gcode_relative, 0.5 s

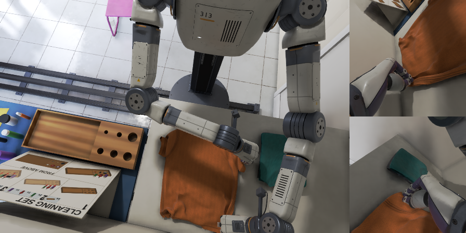R 432 199 42, 0 3 -100, 9 100 3, 0, tips 17 40 125, 20 52 126, 8 51 127, -12 47 122, -28 49 110. L 712 167 36, 18 7 -98, -17 99 4, 0, tips 13 -46 123, 22 -46 124, 5 -52 127, -12 -47 122, -28 -48 109. Base. Camera 600 -39 893, -29 -8 -95, -19 98 -2

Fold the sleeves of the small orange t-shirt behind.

T1 G91 G1 X-0.1 Y-2.4 Z7.8 A0.7 B0.0 C0.0 S0.2
T2 G91 G1 X0.1 Y-1.3 Z6.5
